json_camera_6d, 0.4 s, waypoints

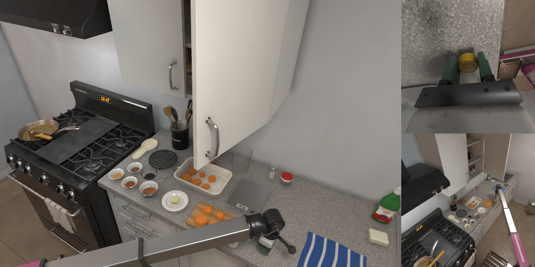R 282 486 1126, 0 81 58, -56 48 -68, 38. Camera 1098, 0 -81 -58
{"arm": {"position": [0.282, 0.486, 1.126], "rotation": [0.830, 0.325, -0.452, -0.557, 0.483, -0.676], "gripper": 0.038}}

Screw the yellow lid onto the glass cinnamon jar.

{"arm": {"position": [0.224, 0.412, 1.090], "rotation": [0.947, 0.187, -0.260, -0.320, 0.553, -0.770], "gripper": 0.028}}
